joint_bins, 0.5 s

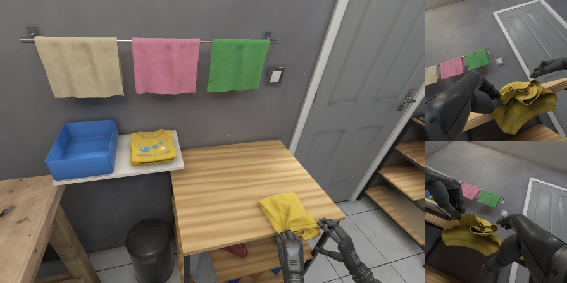R joints 6 51 -59 108 -112 -57 148, 399 -155 -8, 87 41 -28, 31 0 95, 96, tips 15 -12 123, 21 106 124, 4 107 126, -12 107 122, -29 104 102. L joints 50 26 -108 113 -68 -84 116, 407 -31 25, 82 -41 -40, -44 0 -90, 0, tips 14 -41 125, 22 -49 125, 3 -50 126, -13 -47 122, -28 -49 109. Torso joints 235. Base. Camera 62 390 731, 78 -24 -58, -25 -97 6

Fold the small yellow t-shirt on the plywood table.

136 121 129 120 130 135 129 255 128 128 128 128 128 128 128 128 128 128 128 128 128 128 128 128 128 128 128 128 128 128 0 128 128 128 128 128 128 128 128 128 128 128 128 128 128 128 128 128 128 128
